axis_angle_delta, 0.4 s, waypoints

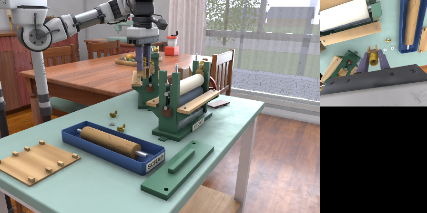R 689 -55 1065, 0 -1 -100, -30 -95 1, 27. Base. Camera 965 -887 1229, -24 91 -33, 97 26 1

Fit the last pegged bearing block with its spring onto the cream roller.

position: 9.4 -5.7 7.7; rotation: 0.31 -0.92 -0.23 0.2; gripper: 0.0
